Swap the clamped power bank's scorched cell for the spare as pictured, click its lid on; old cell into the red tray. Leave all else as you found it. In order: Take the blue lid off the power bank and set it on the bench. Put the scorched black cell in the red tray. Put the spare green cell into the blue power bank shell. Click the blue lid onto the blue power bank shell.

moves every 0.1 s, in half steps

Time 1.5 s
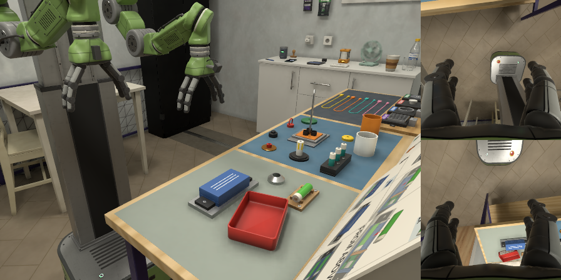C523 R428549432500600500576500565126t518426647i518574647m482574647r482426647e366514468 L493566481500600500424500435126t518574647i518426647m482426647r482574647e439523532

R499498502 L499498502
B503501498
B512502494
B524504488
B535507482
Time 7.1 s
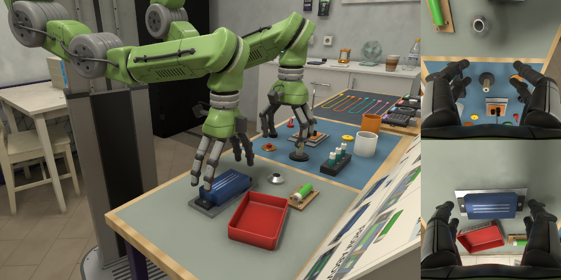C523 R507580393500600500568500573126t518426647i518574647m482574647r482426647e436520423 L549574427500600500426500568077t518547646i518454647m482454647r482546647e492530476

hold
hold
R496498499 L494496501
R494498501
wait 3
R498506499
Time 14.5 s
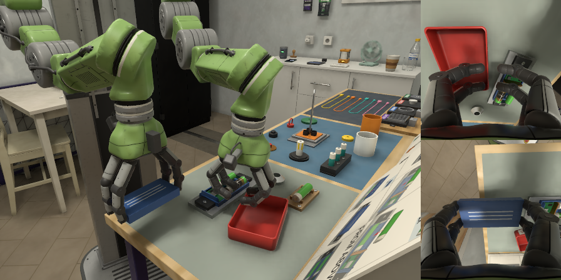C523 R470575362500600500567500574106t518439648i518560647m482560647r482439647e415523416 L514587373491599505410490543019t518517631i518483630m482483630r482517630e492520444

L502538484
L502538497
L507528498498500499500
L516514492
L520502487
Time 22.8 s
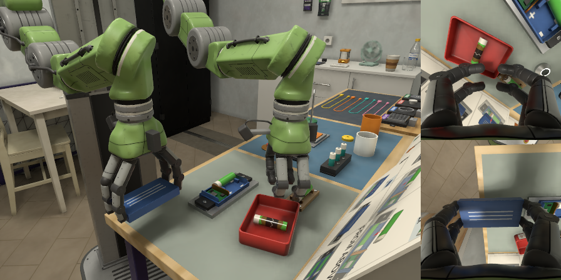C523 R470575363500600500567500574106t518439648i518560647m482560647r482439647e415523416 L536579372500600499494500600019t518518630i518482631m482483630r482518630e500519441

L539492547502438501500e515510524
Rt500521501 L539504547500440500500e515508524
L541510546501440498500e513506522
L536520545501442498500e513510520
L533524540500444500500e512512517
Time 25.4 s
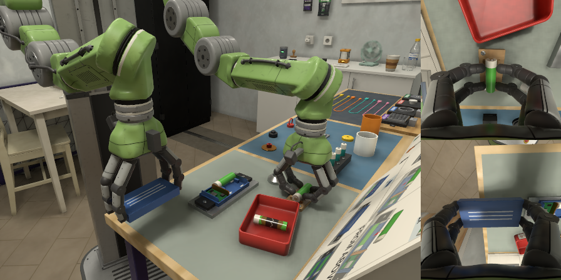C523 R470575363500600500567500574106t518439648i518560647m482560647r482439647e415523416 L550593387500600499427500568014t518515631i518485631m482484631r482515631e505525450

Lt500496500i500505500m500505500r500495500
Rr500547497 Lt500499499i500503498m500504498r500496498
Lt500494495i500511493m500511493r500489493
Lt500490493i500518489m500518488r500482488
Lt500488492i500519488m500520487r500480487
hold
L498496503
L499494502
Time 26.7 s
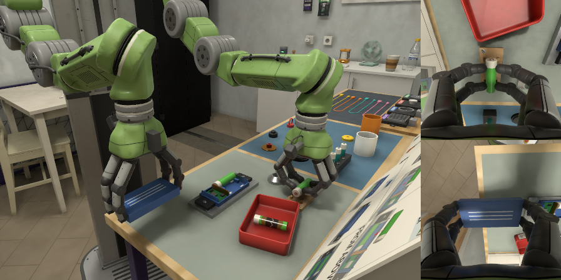C523 R470575363500600500567500574106t518439648i518560647m482560647r482439647e415523416 L550589387500600500427501568012t518514630i518486630m482486631r482514631e504524450

L451442508504500511500
L428444513505500514500
L411456515506500515500
L398476515505502516500
L395496516507502518500
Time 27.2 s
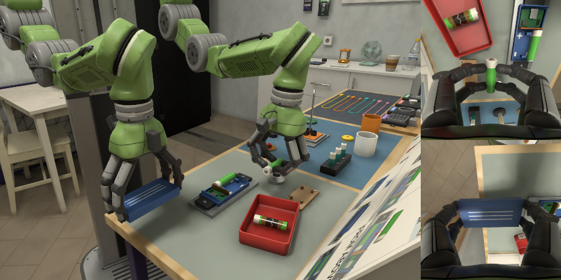C523 R470575363500600500567500574106t518439648i518560647m482560647r482439647e415523416 L531578390490599502427491568012t518514630i518486630m482486631r482514631e497523454

L405522516507502518500
Re501498498 L422538514505500516500e478520513
L446536509503500512500
L465524506
L482510504
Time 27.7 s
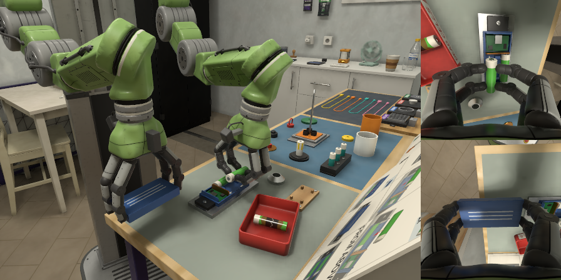C523 R470575363500600500567500574106t518439648i518560647m482560647r482439647e415523416 L514584392480598506429481568012t518514630i518486630m482486631r482514631e491527458

L492504504500500503500
hold
hold
hold
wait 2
L499504502
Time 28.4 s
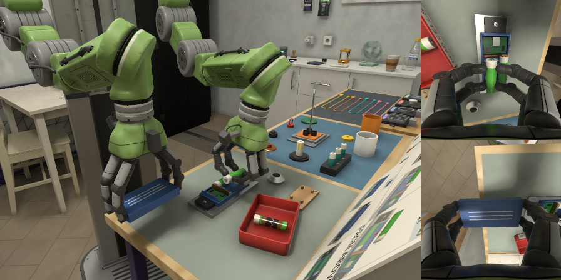C523 R470575363500600500567500574106t518439648i518560647m482560647r482439647e415523416 L513585393478597506429480568012t518514630i518486630m482486631r482514631e491527458

L500512500497500500500
L500514500
L499512502
L501510506
L504506508501500498500
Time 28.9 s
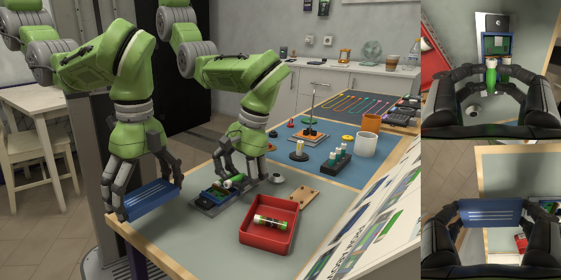C523 R470575363500600500567500574106t518439648i518560647m482560647r482439647e415523416 L513589393478597505430481568012t518514630i518486630m482486631r482514631e491529458

L504506505509500492500
L499510502516500485500
L497514500515500486500
L497514500
L499508502
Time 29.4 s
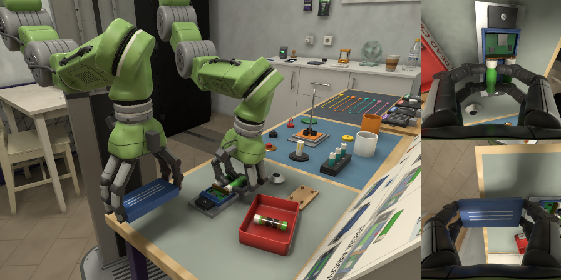C523 R470575362500600500567500574106t518439648i518560647m482560647r482439647e415523416 L514592393486598514428480566012t518514630i518486630m482486631r482514631e491528455

hold
Li500518489m500519488
hold
Lt500490494i500514493m500515492r500484491
L499500502t500497498i500505498m500505498r500494497
Lt500501500i500499500m500500501r500501500
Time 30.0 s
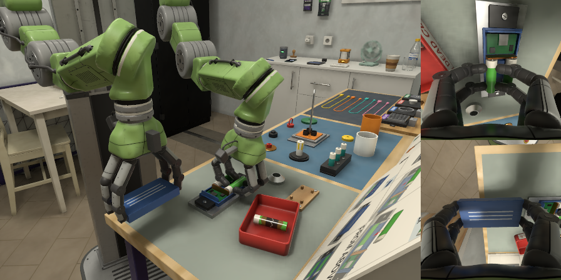C523 R470575363500600500567500574106t518439648i518560647m482560647r482439647e415523416 L514592393486598514428480567012t518514631i518487630m482486630r482515631e491528455

L498498503t500502500m500499500
L498494503t500502500i500498500m500497500r500502500
L499484502t500503500i500497500m500497500r500502500
R500498503 L499470502497500498500m500497500r500502500
R508498509 L501444506486500485500
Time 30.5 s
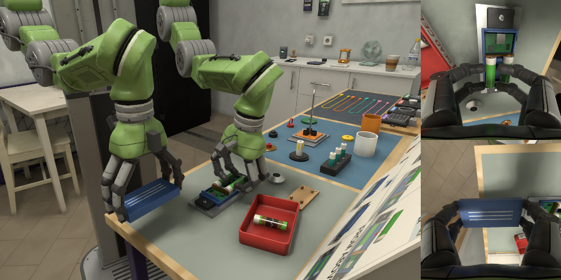C523 R470575363500600500567500574106t518439648i518560647m482560647r482439647e415523416 L514588393487598512428483567019t518518630i518483630m482483631r482517631e490527456

R520498520 L506424515477500475500
R541498539501500498500 L531434539480500477500
R562498554502500497500 L557458564488500489500
R579498565502500497500i500458498m500458498r500548497 L578478576
R586498568502500497500 L585486577
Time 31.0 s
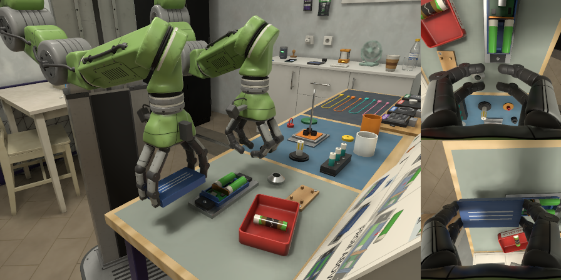C523 R485575374502600501567498574106t518439648i518560647m482560647r482439647e421523418 L526575406500600499427501568019t518518630i518483630m482482631r482518631e487529470

R590500570504500498500e525496507 L585488577e519506522
R587500571505500496500e550488510 L580488576e513504510
R581504569 L573488576
R573508563504500495500 L564488568
R546530542 L547490551
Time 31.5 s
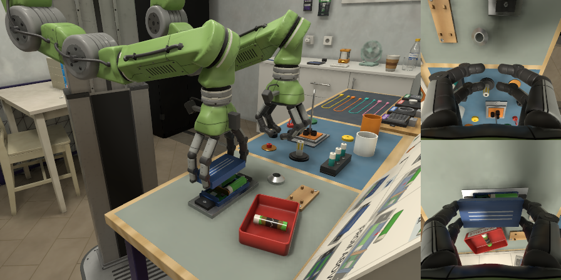C523 R506577391503600504567495574106t518439648i518560647m482560647r482439647e433520421 L546573424499600499427500568019t518518630i518483630m482482631r482518631e491530475

R520546517 L530492530
R502546501 L513496512
R497532498
R498516503 L496498499501500498500
R500506507498500499500
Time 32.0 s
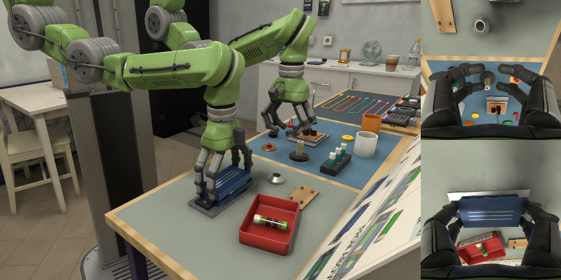C523 R508586393504600505568494573106t518438648i518560647m482560647r482439647e435523422 L549572426500600500427500568019t518518630i518483630m482482631r482518631e493529476

R502504507495500504500
R501506506492500507500
R500508503494500505500
R497506500496500502500
R497504500
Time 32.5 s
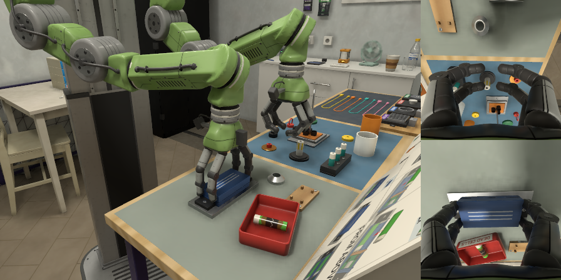C523 R508587393500600500568500574106t518438648i518560647m482560647r482439647e436522423 L549572426500600500427500568019t518518630i518483630m482482631r482518631e493529476

hold
hold
hold
hold
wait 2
R497508500e501488498 Le500490500
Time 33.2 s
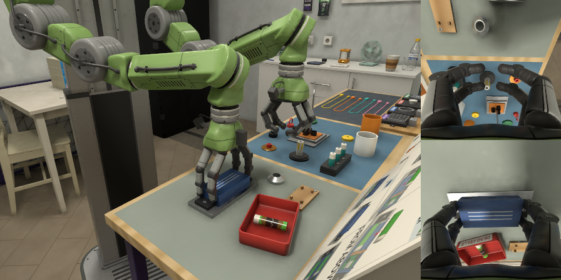C523 R508587393500600500568500574106t518438648i518560647m482560647r482439647e436522423 L549572426500600500427500568019t518518630i518483630m482482631r482518631e493529476

R497514500e501488498
R497518500e501496498 L498500499
R497522500 L498502499
R497524500
R497520500t500525502r500543498
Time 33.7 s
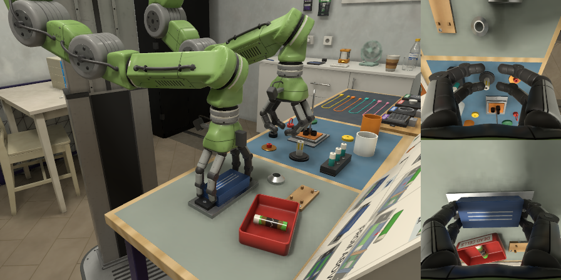C523 R508588393501600500568500574106t518438647i518559647m482559647r482438647e437521422 L548572426500600500427500568019t518518630i518483630m482482631r482518631e493528476

R497512500
R497502500
R497496500
R497490500
R497488500
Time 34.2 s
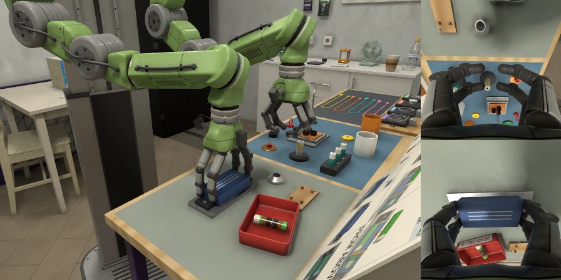C523 R508588393500600500568500574106t518438648i518559647m482559647r482438647e436521423 L549573426500600500427500568019t518518630i518483630m482482631r482518631e493528476

hold
hold
R498492499t500513502i500479502m500479502r500522502 L496492502t500505500i500494500m500495500r500505499
R498494499t500499500i500499500m500499500r500500501 L496488502t500510500i500489500m500489500r500511499
R498496499i500501500m500501500r500499500 L496488502t500515502i500484503m500484502r500516502
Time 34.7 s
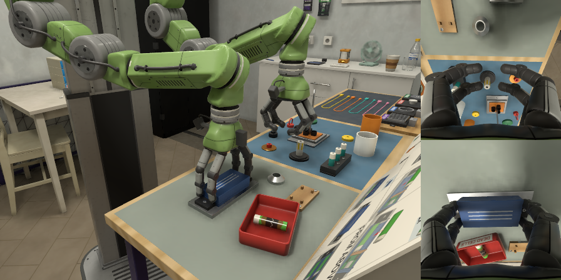C523 R508588393500600500568500574108t518437647i518561647m482561647r482437647e436521423 L549571426500600500427500568032t518525630i518476630m482476631r482524630e492528476

Rt500498500i500501500m500501500r500498500 L497490500t500513505i500485506m500485505r500515506
R497486500t500499500i500501500m500501500r500499500 L498488499i500490505
R496472499t500498500i500502500m500502500r500498500 L498488499
R490448497t500493499i500509500m500509500r500492500 L497488500m500499501
R482430491t500493500i500511500m500511500r500491500 L496488502
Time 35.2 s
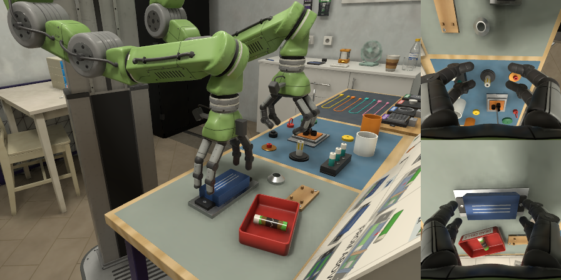C523 R507580392501600500568500574121t518431647i518568647m482568647r482430647e436519423 L549569426500600500427500568055t518535635i518464636m482464636r482536636e493526476

R459432471t500493500 L496486502
R433442452 L496488502
R422454444i500501500m500501500 L497490500t500501500
R428462446 L497488500
R446474459 L497486500
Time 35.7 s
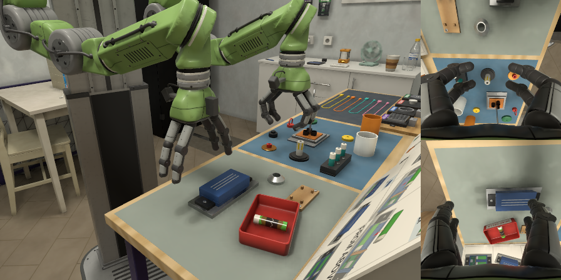C523 R492566380501600500568499574126t518426647i518574647m482574647r482426647e427517420 L549566426500600500427500568056t518536636i518464636m482464636r482536636e493525475

R464484475 L497488500
R480494490
hold
R497498500
hold
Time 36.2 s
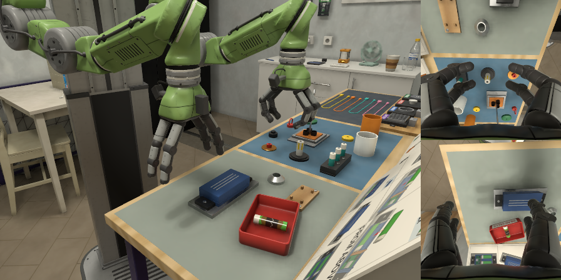C523 R489565378500600500568500574126t518426647i518574647m482574647r482426647e425516419 L549565426500600500427500568056t518536636i518464636m482464636r482536636e493524475

hold
hold
R496500502
R494500501
hold
hold
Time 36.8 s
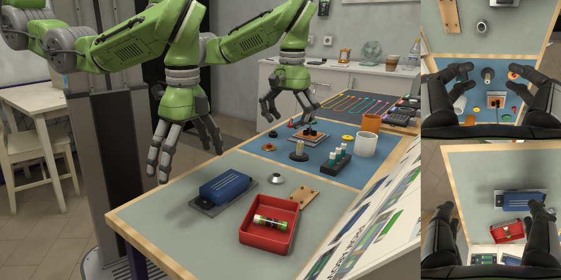C523 R489565378500600500568500574126t518426647i518574647m482574647r482426647e425517419 L549565426500600500427500568056t518536636i518464636m482464636r482536636e493524475

hold
hold
hold
hold
hold
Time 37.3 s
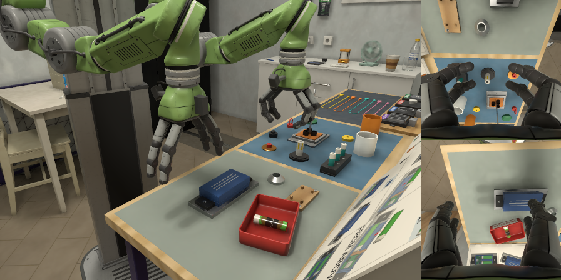C523 R489565378500600500568500574126t518426647i518574647m482574647r482426647e425517419 L549565426500600500427500568056t518536636i518464636m482464636r482536636e493524475

hold
hold
hold
hold
hold
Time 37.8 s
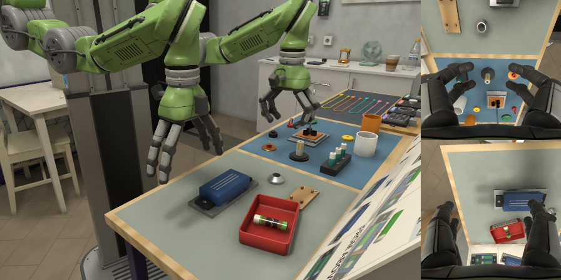C523 R489565378500600500568500574126t518426647i518574647m482574647r482426647e425517419 L549565426500600500427500568056t518536636i518464636m482464636r482536636e493524475

done
